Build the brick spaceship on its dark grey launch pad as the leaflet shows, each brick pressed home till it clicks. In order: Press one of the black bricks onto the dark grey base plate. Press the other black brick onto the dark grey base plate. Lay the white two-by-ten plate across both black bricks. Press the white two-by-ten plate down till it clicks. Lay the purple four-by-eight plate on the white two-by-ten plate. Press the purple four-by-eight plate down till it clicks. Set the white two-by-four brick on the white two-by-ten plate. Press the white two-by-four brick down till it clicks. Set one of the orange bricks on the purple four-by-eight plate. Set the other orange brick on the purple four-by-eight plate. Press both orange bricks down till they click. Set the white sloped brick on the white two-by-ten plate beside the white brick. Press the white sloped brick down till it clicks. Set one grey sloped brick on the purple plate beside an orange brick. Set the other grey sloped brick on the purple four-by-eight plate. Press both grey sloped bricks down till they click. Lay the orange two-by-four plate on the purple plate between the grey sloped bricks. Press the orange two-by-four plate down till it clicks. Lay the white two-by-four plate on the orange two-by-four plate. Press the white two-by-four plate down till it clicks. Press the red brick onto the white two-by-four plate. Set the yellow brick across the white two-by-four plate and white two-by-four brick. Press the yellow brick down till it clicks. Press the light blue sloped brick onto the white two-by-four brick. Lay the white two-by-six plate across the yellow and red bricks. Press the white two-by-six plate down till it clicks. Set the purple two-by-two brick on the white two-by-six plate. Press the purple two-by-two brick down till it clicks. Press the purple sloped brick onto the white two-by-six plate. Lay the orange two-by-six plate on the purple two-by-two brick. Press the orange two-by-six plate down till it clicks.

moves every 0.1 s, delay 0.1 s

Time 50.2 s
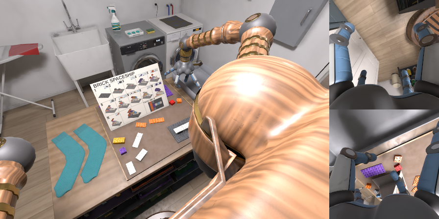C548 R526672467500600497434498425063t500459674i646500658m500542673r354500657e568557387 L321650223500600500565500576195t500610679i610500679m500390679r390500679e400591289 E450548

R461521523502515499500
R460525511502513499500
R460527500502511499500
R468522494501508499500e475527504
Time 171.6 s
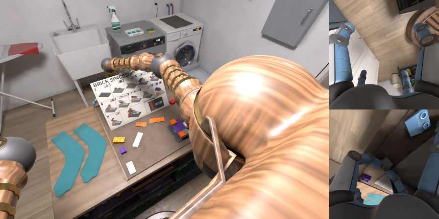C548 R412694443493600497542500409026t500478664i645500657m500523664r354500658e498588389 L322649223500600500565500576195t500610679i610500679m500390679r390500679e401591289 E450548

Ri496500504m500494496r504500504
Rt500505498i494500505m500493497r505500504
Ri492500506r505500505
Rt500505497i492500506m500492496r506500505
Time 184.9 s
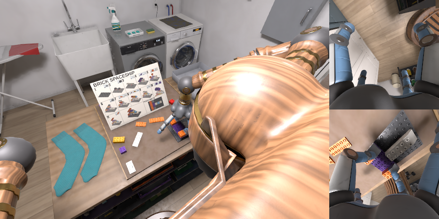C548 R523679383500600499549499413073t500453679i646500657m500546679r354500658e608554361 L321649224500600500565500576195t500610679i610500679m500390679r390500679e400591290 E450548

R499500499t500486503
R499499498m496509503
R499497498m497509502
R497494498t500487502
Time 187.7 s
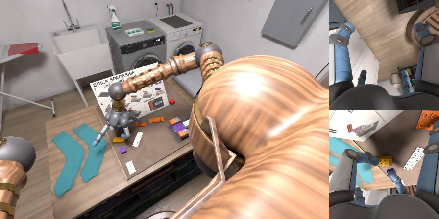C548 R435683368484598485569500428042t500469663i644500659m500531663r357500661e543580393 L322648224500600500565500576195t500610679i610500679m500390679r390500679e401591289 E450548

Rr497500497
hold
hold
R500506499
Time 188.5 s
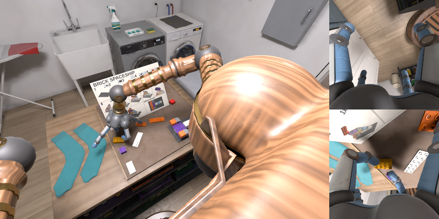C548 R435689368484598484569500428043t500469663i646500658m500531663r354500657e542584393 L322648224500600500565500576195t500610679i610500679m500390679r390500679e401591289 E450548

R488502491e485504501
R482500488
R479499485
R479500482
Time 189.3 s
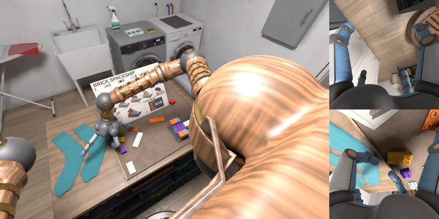C548 R421690356485598485569500428043t500469663i648500655m500531663r354500657e526588393 L322649224500600500565500576195t500610679i610500679m500390679r390500679e401591289 E450548

R496500481
R498500489e493502499
hold
Ri497500502
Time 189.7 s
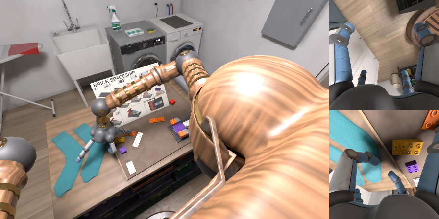C548 R419690350485598486569500428043t500469663i648500655m500531663r354500657e523588393 L322649224500600500565500576195t500610679i610500679m500390679r390500679e401591289 E450548

hold
Ri495500504
R500496499i494501505
R500493499i496501504
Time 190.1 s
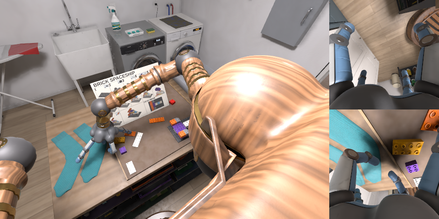C548 R420690350485598485569500428043t500469663i647500656m500531663r354500657e524588393 L322649224500600500565500576195t500610679i610500679m500390679r390500679e401591289 E450548

R504490501500503500500i496501503
R510489506501507498500t500503500i501500500m500497500
R521493514501515496500t500503499m500497499r501500501
R531499522501522494500t500507497i497500503m500490495r506500505
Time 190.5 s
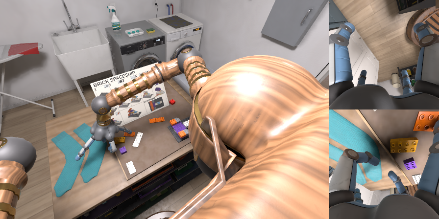C548 R423686353485598487563499422040t500470663i645500659m500530663r354500657e529585394 L322649224500600500565500576195t500610679i610500679m500390679r390500679e401591289 E450548

R537502527501527493500t500501499i501500499m500498499r500500501e528495500
R539503529502529493500t500504498i499500501m500493497r504500503e528495499
R540502529503529494500t500498502i505500496m500503503r497500498e530498497
R538502527504528494500e528498497
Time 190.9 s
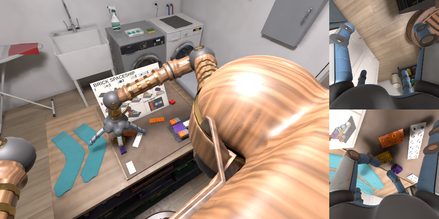C548 R439688365491599494525497403029t500475661i643500661m500523660r357500660e544584393 L322649224500600500565500576195t500610679i610500679m500390679r390500679e401591289 E450548

R531502522503522495500e520499497
R522501514502516497500e513498498
R511500507502508498500m500501500e504500499
Re498502500
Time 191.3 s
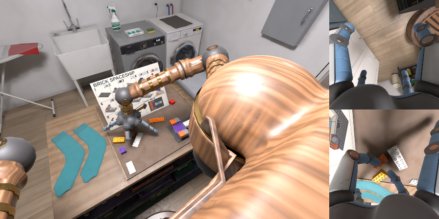C548 R451688375495600500494500400035t500472663i644500659m500527663r354500658e551583392 L322649224500600500565500576195t500610679i610500679m500390679r390500679e401591289 E450548

hold
R499499498500500500500
R500500499
R500507499500501500500
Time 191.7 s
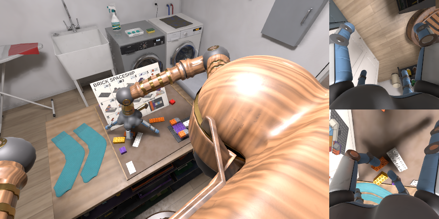C548 R452688375496600500494500400036t500472663i644500659m500527663r354500658e552583392 L322649224500600500565500576195t500610679i610500679m500390679r390500679e401591289 E450548

R499513498
R499515498500501500500
R500514499
R501508499
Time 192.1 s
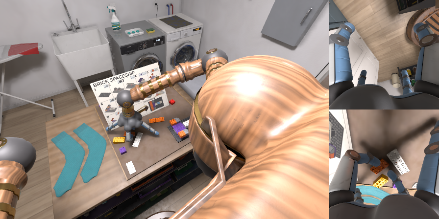C548 R451694375496600500492500400036t500472663i644500659m500527663r354500658e550588391 L322649224500600500565500576195t500610679i610500679m500390679r390500679e401591289 E450548

hold
hold
Rt500503500m500497500
Rt500509500m500492500
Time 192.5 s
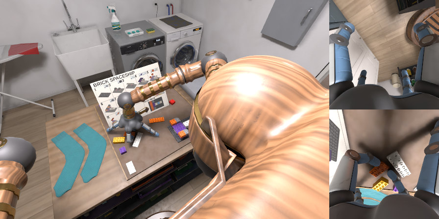C548 R451696375496600500492500400035t500473663i644500659m500527663r354500658e550588391 L322649224500600500565500576195t500610679i610500679m500390679r390500679e401591289 E450548

Rt500512500m500488500
Rm500491500
Rt500504497i501500499m500494496r501500501
R500500498t500508493i498500502m500486489r504500504
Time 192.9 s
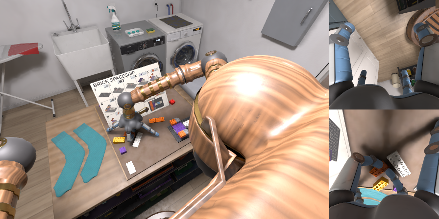C548 R451696375496600500492500400018t500482664i644500660m500520664r354500658e550588391 L322649224500600500565500576195t500610679i610500679m500390679r390500679e401591289 E450548

Rt500513489i494500505m500479483r508500507
Rt500514489i491500507m500479483r509500507
Ri491500507m500478483r508500507
Ri494500504r508500506
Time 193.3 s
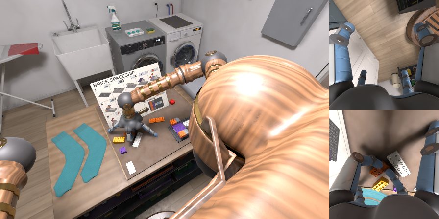C548 R451696375496600500492500400018t500482663i634500667m500519663r364500666e550588391 L322649224500600500565500576195t500610679i610500679m500390679r390500679e401591289 E450548

Ri496500503r508500505
Rr508500505
Ri495500503r506500504
Ri496500503r507500504
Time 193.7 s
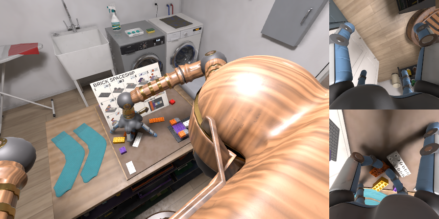C548 R451696375497600500492500400018t500482663i633500668m500519663r373500672e550588391 L322649224500600500565500576195t500610679i610500679m500390679r390500679e401591289 E450548

hold
R500498499i495500503r503500501
R503492499i496500502r503500501
R510484498501499501500r503500501e509486501
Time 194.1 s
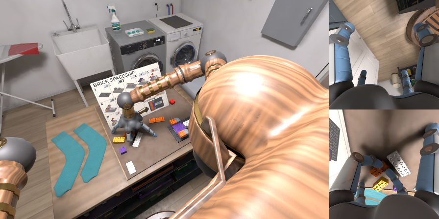C548 R452694375496600500492500400018t500482663i629500671m500519663r378500675e551587391 L322649224500600500565500576195t500610679i610500679m500390679r390500679e401591289 E450548

R523480497501496501500i495500503r505500502e521482498
R536478497500494500500t500515488i493500504r505500502e533480494
R544478497499493500500e539476491
R546479497499492500500
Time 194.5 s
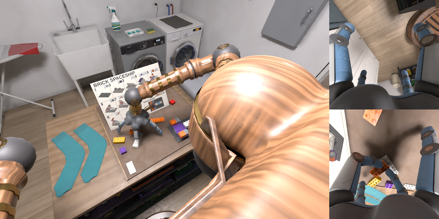C548 R466686374496600500500500400018t500482663i622500674m500519663r384500677e565577389 L322649224500600500565500576195t500610679i610500679m500390679r390500679e401591289 E450548

R547480499500492499500i497500501
R548481502500491499500
R549484505500490500500i497500501
R549487507500489500500i496500501
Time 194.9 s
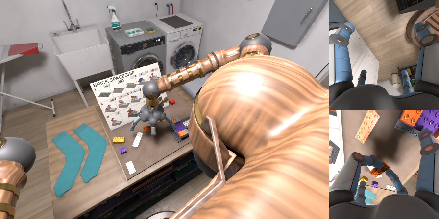C548 R487677375495600500515501401018t500482663i619500676m500519663r384500677e586565379 L322649224500600500565500576195t500610679i610500679m500390679r390500679e401591289 E450548

R550489509499488499500
R550491510499488499500
R549495510500488499500
R548500510500487499500e527481474
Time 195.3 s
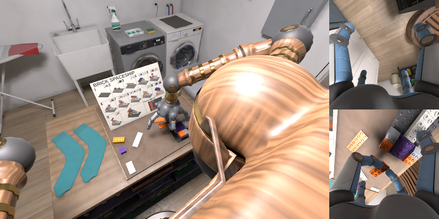C548 R509674380496600499533500406018t500482663i615500677m500519663r384500677e602554366 L321649224500600500565500576195t500610679i610500679m500390679r390500679e400591289 E450548

R544509509500487500500e521489478
R536517506500489500500
R522520502501493500500
R508519500501497500500
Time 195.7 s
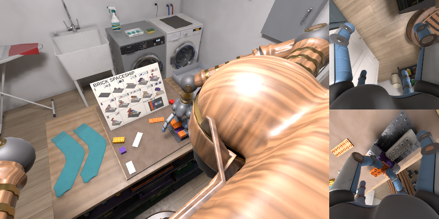C548 R524681383496600498548500412018t500482663i616500677m500519663r384500677e610553358 L321649224500600500565500576195t500610679i610500679m500390679r390500679e400591289 E450548

R501511499
R500503498500500499500
hold
hold
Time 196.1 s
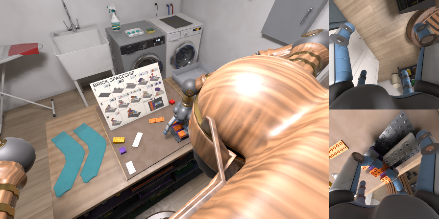C548 R525684383497600498549500413018t500482663i616500677m500519663r384500677e610555359 L321649224500600500565500576195t500610679i610500679m500390679r390500679e400591289 E450548

hold
R500498499
hold
R500498499
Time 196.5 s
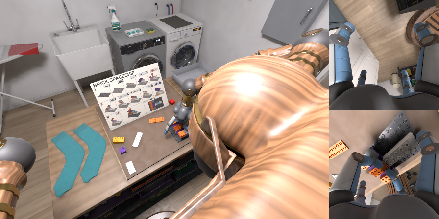C548 R525683383497600498548500413018t500482663i616500677m500519663r384500677e610555359 L321649224500600500565500576195t500610679i610500679m500390679r390500679e400591289 E450548

hold
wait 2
R501500499501499501500
R502501500
R501502500
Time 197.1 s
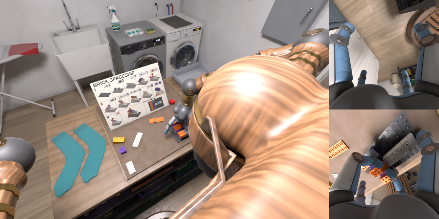C548 R525684384496600499549501413018t500482663i616500677m500519663r384500677e611555358 L321649224500600500565500576195t500610679i610500679m500390679r390500679e400591289 E450548

R500502499
R500502499
R501502499
R501501499
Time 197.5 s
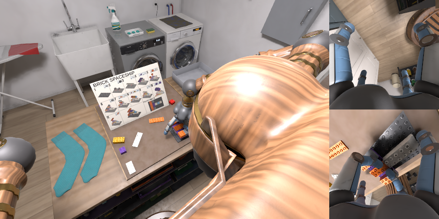C548 R525685384496600499549501413018t500482663i616500677m500519663r384500677e611556358 L321649224500600500565500576195t500610679i610500679m500390679r390500679e400591289 E450548

R501501499
hold
hold
R500499498m500479484
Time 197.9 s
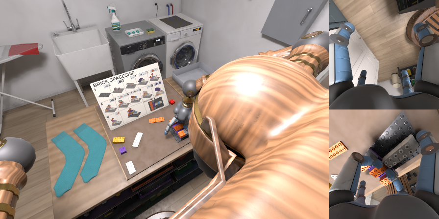C548 R525685384496600499549501413018t500482663i616500677m500519663r384500677e611556359 L321649224500600500565500576195t500610679i610500679m500390679r390500679e400591289 E450548

Rt500511492m500484489
Rt500504498m500494497
Rt500499500m500501500
R500499499t500498500
Rt500497500m500503500
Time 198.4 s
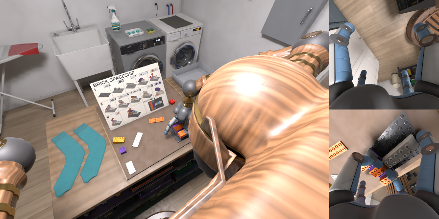C548 R525685384496600499549501413019t500481663i616500677m500520663r384500677e611556358 L321649224500600500565500576195t500610679i610500679m500390679r390500679e400591289 E450548

Rt500497500m500504500
Rt500494500i507500497m500505500r493500497
Rt500494500i518500490m500505500r482500490
Rt500495500i520500489m500504500r480500488
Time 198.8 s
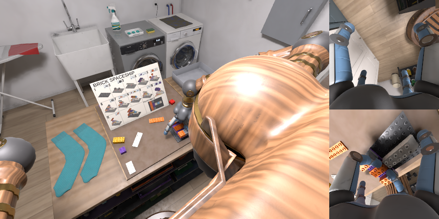C548 R525685384496600499549501413028t500476663i623500673m500524663r377500674e611556358 L321649224500600500565500576195t500610679i610500679m500390679r390500679e400591289 E450548

R500499498i519500487m500503500r482500488
R500498498i514500490r487500491
R500493499i509500493r491500493
R500488499500501500500t500502500i506500495m500498500r494500495
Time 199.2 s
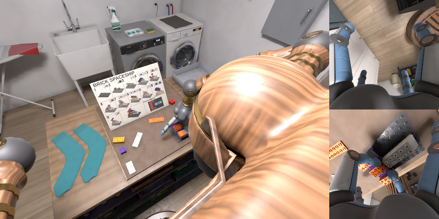C548 R525684384496600499549501413034t500473663i644500659m500527663r356500660e611555358 L321649224500600500565500576195t500610679i610500679m500390679r390500679e400591289 E450548

R501486500500506500500t500505500i502500498m500496500
R501486501500513500500t500505500m500495500
R499487501500520499500t500505500m500495500
R496489500499525499500t500505500m500495500e492489507
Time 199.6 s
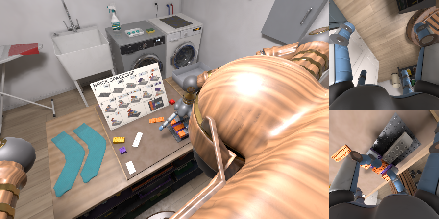C548 R525678385496600500532501405024t500479663i646500658m500522663r356500660e612553356 L321649224500600500565500576195t500610679i610500679m500390679r390500679e400591289 E450548

R495494498499527499500t500505500m500495500e486484512
R494497496500527498500t500505500m500495500
R493500494500527498500t500505500m500495500
R493503494500527499500t500505500m500495500
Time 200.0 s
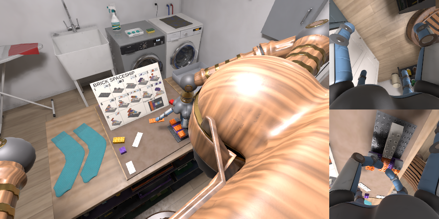C548 R523677384498600500490500401011t500485663i646500657m500516663r356500660e609550359 L321649224500600500565500576195t500610679i610500679m500390679r390500679e401591289 E450548

R494507493500527499500t500505500m500495500
R495509493500525499500t500505500m500495500
R495509493500520499500t500505500m500495500
R497509495500514499500t500504500m500494500
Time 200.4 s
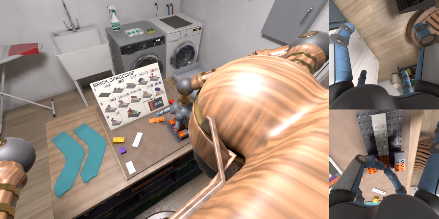C548 R520681381500600500454500411000t500492663i646500657m500510663r356500660e609559361 L321649224500600500565500576195t500610679i610500679m500390679r390500679e400591289 E450548

R499508496500507500500t500501499m500497498r498500498
R500508498t500506495i495500504m500490492r501500500
R500508498t500504497i492500506m500495496r508500507e497504504
R500508498t500503499i492500506m500496498r506500505
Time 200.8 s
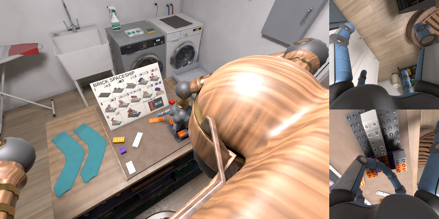C548 R520685381500600500449500414000t500493662i642500661m500508662r361500664e608562361 L321649224500600500565500576195t500610679i610500679m500390679r390500679e400591289 E450548

R501508499i493500505r502500502
R501511499t500506496m500490493r499500499
R501512500t500511492i495500504m500483487r501500500
R501512500t500513490i494500504m500480484r503500502
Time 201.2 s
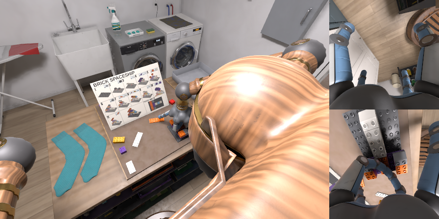C548 R520686381500600500449500414000t500494660i635500666m500508660r365500667e608564363 L321649224500600500565500576195t500610679i610500679m500390679r390500679e401591290 E450548

Ri492500505r503500502
Rt500512492i492500505m500480486r501500501
Ri492500504
Ri493500504r499500499
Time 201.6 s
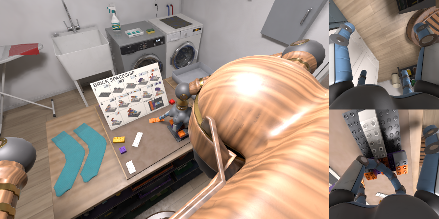C548 R520687382500600500449500414000t500495659i625500672m500507659r371500671e608564363 L321649224500600500565500576195t500610679i610500679m500390679r390500679e401591290 E450548

R501509499i493500504
R501502499
R500494499i496500502m500481487r496500497
R497487497500501500500t500504495i505500498m500490491
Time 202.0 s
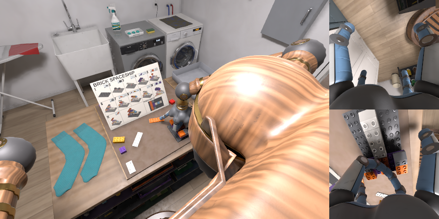C548 R520685381500600500449500414000t500494662i619500675m500507661r375500673e608563362 L321649224500600500565500576195t500610679i610500679m500390679r390500679e401591289 E450548

R492483492500502500500t500489500i516500491m500507498r487500491
R481486483500503500500t500485500i524500484m500519502r479500484
R470491475500505500500t500481503i521500485m500520503
R462496471500506501500t500487502r490500492
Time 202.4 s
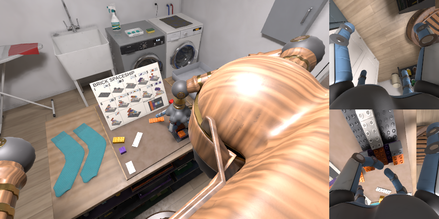C548 R512680375500600500444500417023t500479662i641500662m500521662r358500661e604563365 L321648224500600500565500576195t500610679i610500679m500390679r390500679e400591289 E450548

R459499470500506501500r496500497
R459502468499506500500
R459503467499506500500
R459504468499506501500
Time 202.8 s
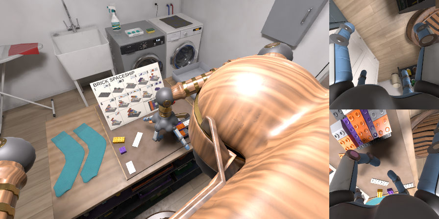C548 R494681361499600499436499423035t500472663i646500658m500527663r355500658e591575376 L321648224500600500565500576195t500610679i610500679m500390679r390500679e400591289 E450548

R459504468500506501500
R459504467500506501500
R459505467499506501500
R459506468499506501500
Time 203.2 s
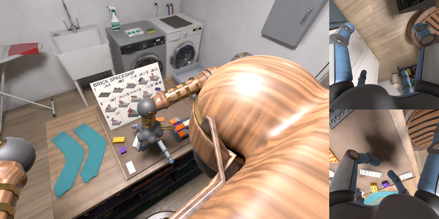C548 R475683347498600498429498430036t500472663i646500657m500527663r355500659e571589384 L322648224500600500565500576195t500610679i610500679m500390679r390500679e401591289 E450548

R460506468500506501500
R461506466500505501500
R464507467499505501500e449526503
R472507473499504501500
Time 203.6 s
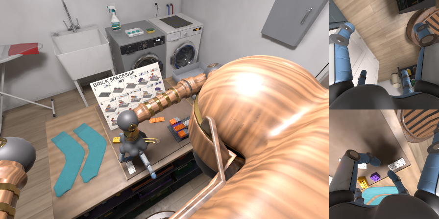C548 R458686333497600498423497436036t500472663i646500657m500527663r355500659e549603387 L322649224500600500565500576195t500610679i610500679m500390679r390500679e401591289 E450548

R482505480500502501500
R491502489500501501500
hold
R501500499500500500500
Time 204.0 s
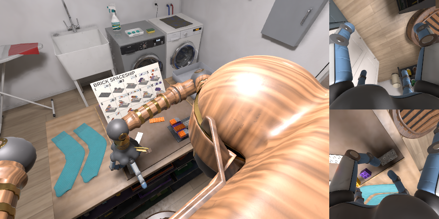C548 R453688328497600498421496438036t500472663i646500657m500528663r355500659e541607387 L322649224500600500565500576195t500610679i610500679m500390679r390500679e401591289 E450548

hold
R500501499
R500507499
R501514499
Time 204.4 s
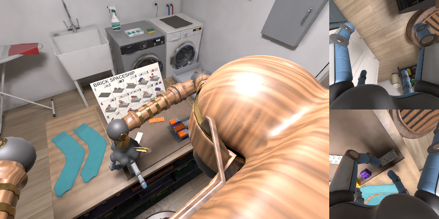C548 R453690328497600498421496438036t500472663i646500657m500528663r355500659e541608387 L322649224500600500565500576195t500610679i610500679m500390679r390500679e401591289 E450548

R501516499
R500514499
R500508499
hold
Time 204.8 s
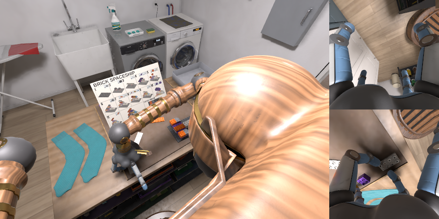C548 R453696328497600498422496438036t500472663i646500657m500528663r355500659e542610385 L322649224500600500565500576195t500610679i610500679m500390679r390500679e401591289 E450548

hold
Rt500503500m500498500
Rt500509500m500492500
Rt500512500m500488500
Rt500511500m500488500
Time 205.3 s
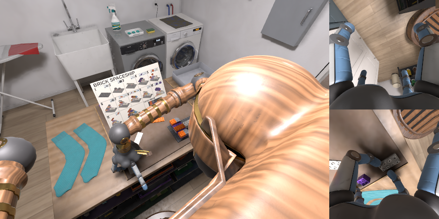C548 R453696328497600498422496438025t500478663i646500657m500523663r355500659e542610385 L322649224500600500565500576195t500610679i610500679m500390679r390500679e401591289 E450548

Rt500503498i498500501m500495497r500500499
Rt500508492i495500504m500487489r503500502
Rt500513488i492500506m500480482r506500505
Rt500514489i492500506m499479483r507500505
